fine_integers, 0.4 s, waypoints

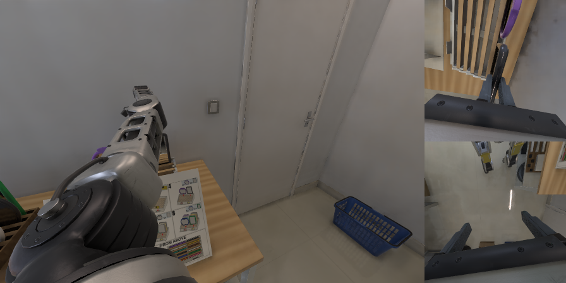R 323 -110 404, 0 0 -100, 0 100 0, 110. L 214 783 286, 1 4 -100, 23 97 4, 15. Base. Head 55 25. Camera 93 75 563, 52 74 -42, 82 -57 0
32309,-11047,40398,3,31411,44,11000,21398,78305,28557,3689,31148,655,1493,0,0,0,9611,4362

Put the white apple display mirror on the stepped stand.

32321,-11007,40461,3,31411,35,11000,21385,78283,28434,3710,31121,631,2592,-37,1,-1,9491,4354
